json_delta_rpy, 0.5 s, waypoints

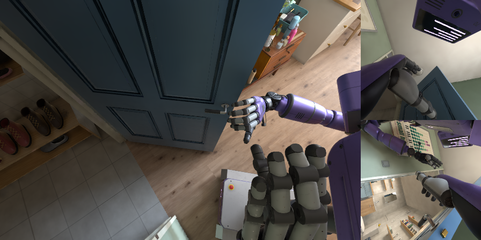R 480 -360 1025, 94 33 -12, -10 58 81, 0, tips 113 167 140, 40 140 183, 8 147 195, -23 137 185, -56 120 159. L 441 -82 1501, 25 -93 28, 5 -28 -96, 168, tips 26 19 216, 37 -183 218, 7 -183 219, -22 -184 213, -49 -181 180. Camera 599 28 1867, 12 -39 -91, -98 -18 -5

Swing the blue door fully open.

{"right": {"position": {"x": 31.1, "y": -9.0, "z": 2.5}, "rotation": {"roll": -0.4, "pitch": -0.6, "yaw": -5.5}, "thumb": {"thumb_x": -0.6, "thumb_y": -0.1, "thumb_z": 0.7}, "middle": {"middle_x": 0.0, "middle_y": 0.0, "middle_z": 0.1}, "ring": {"ring_x": 0.0, "ring_y": -0.1, "ring_z": 0.0}, "little": {"little_x": -0.3, "little_y": 0.7, "little_z": -0.6}}, "left": {"position": {"x": -0.3, "y": 0.6, "z": 0.0}, "rotation": {"roll": 0.0, "pitch": 0.0, "yaw": -0.1}, "thumb": {"thumb_x": -0.1, "thumb_y": -0.3, "thumb_z": 0.1}, "index": {"index_x": 0.1, "index_y": 0.2, "index_z": 0.1}, "middle": {"middle_x": 0.0, "middle_y": 0.2, "middle_z": 0.0}, "ring": {"ring_x": -0.1, "ring_y": 0.0, "ring_z": 0.0}, "little": {"little_x": -0.1, "little_y": 0.1, "little_z": 0.1}}}
